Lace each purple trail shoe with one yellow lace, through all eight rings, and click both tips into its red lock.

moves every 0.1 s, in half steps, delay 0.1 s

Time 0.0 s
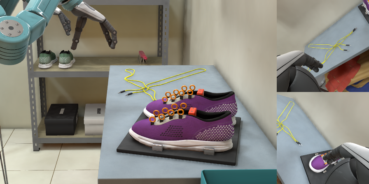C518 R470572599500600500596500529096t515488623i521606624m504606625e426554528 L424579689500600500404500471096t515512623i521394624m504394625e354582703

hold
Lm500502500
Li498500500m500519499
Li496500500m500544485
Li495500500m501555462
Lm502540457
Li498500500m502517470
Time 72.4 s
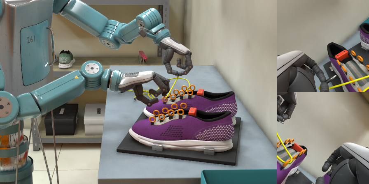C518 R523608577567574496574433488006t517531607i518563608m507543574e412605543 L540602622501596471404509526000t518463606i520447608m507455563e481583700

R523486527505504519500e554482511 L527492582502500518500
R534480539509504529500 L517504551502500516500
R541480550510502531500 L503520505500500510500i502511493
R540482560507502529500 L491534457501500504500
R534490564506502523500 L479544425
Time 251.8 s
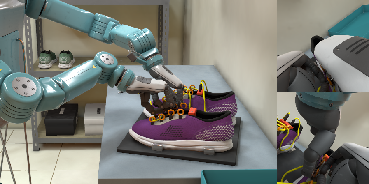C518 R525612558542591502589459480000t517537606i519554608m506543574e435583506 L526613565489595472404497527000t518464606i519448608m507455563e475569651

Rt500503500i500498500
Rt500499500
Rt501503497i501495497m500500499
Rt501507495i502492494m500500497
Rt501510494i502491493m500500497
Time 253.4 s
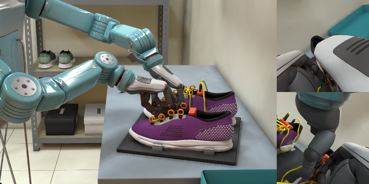C518 R525612558542591502589459480000t518538606i519551608m507544564e435583506 L526613565489595472404497527006t518470607i518442609m507456565e475569651

Lt500498500m499500506
hold
hold
R500500498498500500500 L500498500498500500500
R499500496494500501500 L500494500496500501500
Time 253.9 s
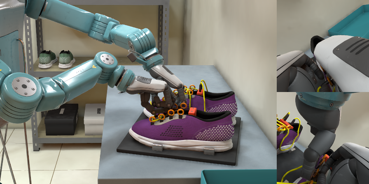C518 R525612558542591502589459480000t518538606i519551608m507544563e435583506 L526613565489595472404497527006t518468607i518437608m506457573e475569651

R498496492488500503500 L500484502490498500500
R497494488481500505500 L501474504484498500500e498494525
R495490487475500506500 L501468506481498499500
R495490487473500509500 L501468504479498499500
R497488486475500508500e516474504 L500476498478498503500
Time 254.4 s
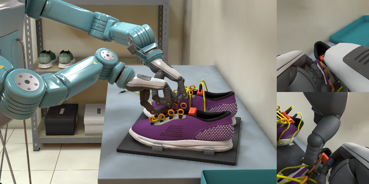C518 R524611555538592488591460487000t518538606i519551608m507544563e437581506 L526607565490591460403500526006t518468607i518437608m506457573e475568656

R496488484475500506500 L498486490479500507500
R496486484479500505500 L498494482480500509500
R496488484484500504500 L497498478482500509500
R499486486493498498500 L496498476483500506500
R497490486498496490500 L495500479485500499500
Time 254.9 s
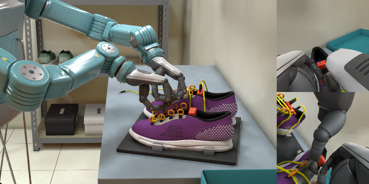C518 R523607551534590472593463494000t518538606i519551608m507544563e440576506 L525604561484582445403499526006t518468607i518437608m506457573e473570658

R496492491499492480500 L496502483491496490500
R496494493501490473500 L494502485497492478500
R497494495505488470500 L493504487499488471500
R497494497505490472500 L493504487499488471500
R498496499501492481500 L493508489499492480500
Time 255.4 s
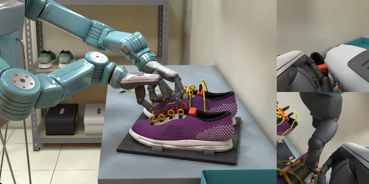C518 R522605549554581476583445500000t518538606i519551608m507544563e436579499 L524605556500580440403515520006t518468607i518437608m506457573e470576657

R498500500500496492500 L496512491499496488500
L498514492500498494500
L499514494
hold
hold
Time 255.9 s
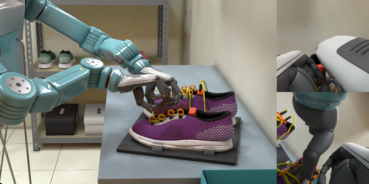C518 R522605549559578478580440502000t518538606i519551608m507544563e434581497 L524608554508579440404523517006t518468607i518437608m506457573e467581655

hold
Lt500496500i501504500
L498498499i501505500
Lt500496500i501505500
Lt499501500i500505500m500500501
Lt499503500i500505500
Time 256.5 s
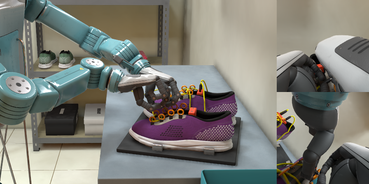C518 R522605549559578478580440502000t518538606i519551608m507544563e434581497 L523608554508580440404523517000t518465607i519442608m506457574e467582655

Lt500503500i501505500
Lt500500499i500501499
Lt500496498i500502498m500499499
Lt501493497i501504497m500500497
Lt501493497i501506497m500500497
